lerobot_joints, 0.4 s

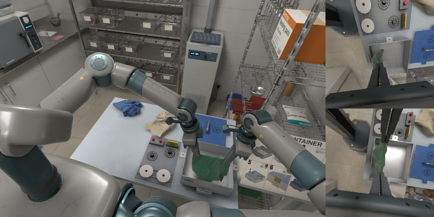R joints 123 81 -120 120 -79 86 -53, 446 -451 213, 0 13 -99, 100 1 0, 4. L joints 111 -17 -106 87 110 -53 9, 444 -318 211, 0 -29 -96, 100 2 0, 4. Torso joints 763. Base. Camera -52 -285 912, 71 19 -68, 27 -96 2
{"right_j1.pos": 123.5, "right_j2.pos": 81.5, "right_j3.pos": -119.8, "right_j4.pos": 120.2, "right_j5.pos": -78.6, "right_j6.pos": 86.2, "right_j7.pos": -53.5, "right_grip.pos": 3, "left_j1.pos": 110.9, "left_j2.pos": -17.1, "left_j3.pos": -106.1, "left_j4.pos": 86.7, "left_j5.pos": 109.6, "left_j6.pos": -53.1, "left_j7.pos": 9.4, "left_grip.pos": 3, "t1.pos": 763.4, "forward.pos": 0.0, "left.pos": 0.0, "turn_left.pos": 0.0}

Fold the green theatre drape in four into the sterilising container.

{"right_j1.pos": 119.6, "right_j2.pos": 81.5, "right_j3.pos": -121.4, "right_j4.pos": 120.3, "right_j5.pos": -81.8, "right_j6.pos": 81.8, "right_j7.pos": -53.9, "right_grip.pos": 3, "left_j1.pos": 108.2, "left_j2.pos": -17.8, "left_j3.pos": -108.7, "left_j4.pos": 86.6, "left_j5.pos": 106.8, "left_j6.pos": -50.8, "left_j7.pos": 10.4, "left_grip.pos": 3, "t1.pos": 763.5, "forward.pos": 0.0, "left.pos": -0.2, "turn_left.pos": 0.0}
